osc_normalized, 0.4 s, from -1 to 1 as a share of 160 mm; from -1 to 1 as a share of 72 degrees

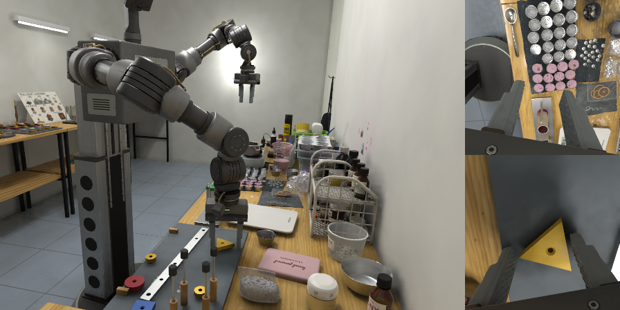R 552 -311 27, 0 0 -100, -95 -32 0, 60. L 399 350 370, 0 0 -100, 98 -18 0, 40. Base. Camera 803 -1037 461, -31 92 -24, 95 32 4

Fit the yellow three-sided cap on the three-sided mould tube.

[0.002, 0.001, -0.002, 0.000, 0.000, 0.000, 0.83, 0.000, 0.000, 0.000, 0.000, 0.000, 0.000, 0.28, 0.000, 0.000, 0.000]
